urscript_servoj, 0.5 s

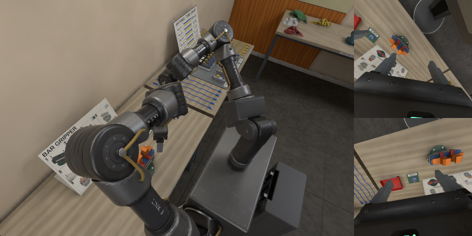R joints 132 30 -109 124 -72 31 1, 425 -197 1141, 0 0 -100, -4 100 0, 110. L joints 145 6 -95 115 -62 49 -114, 332 14 1240, 0 0 -100, -60 80 0, 85. Torso joints 755. Base. Camera 103 384 1886, 26 -59 -76, -86 -50 9
servoj([2.3026, 0.5208, -1.9065, 2.1647, -1.2500, 0.5427, 0.0183]) # right
rq_move(0) # right
servoj([2.5273, 0.1110, -1.6601, 2.0115, -1.0804, 0.8497, -1.9853]) # left
rq_move(58) # left
set_torso([0.755])
set_base([0.000, 0.000, 0.0000])

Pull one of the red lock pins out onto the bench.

servoj([2.2091, 0.3477, -1.9079, 2.1460, -1.1543, 0.4499, 0.1820]) # right
rq_move(120) # right
servoj([2.3605, 0.2206, -1.6949, 2.2025, -1.1100, 0.6422, -0.8763]) # left
rq_move(132) # left
set_base([0.000, 0.000, 0.0001])
